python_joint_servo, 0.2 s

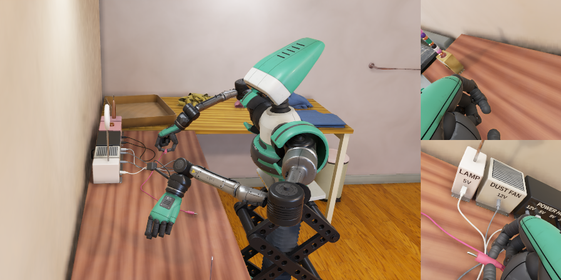R joints 84 98 -88 131 55 -52 65, 440 -341 105, 3 15 -99, 96 -27 -1, 0, tips 17 35 106, 19 55 108, 7 45 63, -10 43 56, -21 42 51. L joints 87 66 -81 115 46 -93 111, 531 315 134, 15 -9 -98, -50 -87 0, 12, tips 17 -28 107, 18 -66 108, 6 -43 74, -10 -41 66, -22 -39 59. Torso joints 218. Base. Camera 607 1370 893, -20 -90 -38, -98 18 7
right.servo_j([1.475, 1.706, -1.529, 2.292, 0.966, -0.908, 1.130])
right.gripper.move(0.000)
right.move_thumb(0.017, 0.035, 0.106)
right.move_index(0.019, 0.055, 0.108)
right.move_middle(0.007, 0.045, 0.063)
right.move_ring(-0.010, 0.043, 0.056)
right.move_little(-0.021, 0.042, 0.051)
left.servo_j([1.510, 1.152, -1.416, 2.010, 0.808, -1.631, 1.935])
left.gripper.move(0.012)
left.move_thumb(0.017, -0.028, 0.107)
left.move_index(0.018, -0.066, 0.108)
left.move_middle(0.006, -0.043, 0.074)
left.move_ring(-0.010, -0.041, 0.066)
left.move_little(-0.022, -0.039, 0.059)
torso.move(0.218)
base.move(0.000, 0.000, 0.000)

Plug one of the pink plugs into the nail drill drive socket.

right.servo_j([1.466, 1.698, -1.517, 2.297, 0.841, -1.073, 1.440])
right.move_thumb(0.019, 0.043, 0.102)
right.move_index(0.020, 0.047, 0.103)
left.move_thumb(0.017, -0.027, 0.107)
left.move_middle(0.006, -0.044, 0.074)
left.move_little(-0.021, -0.039, 0.059)
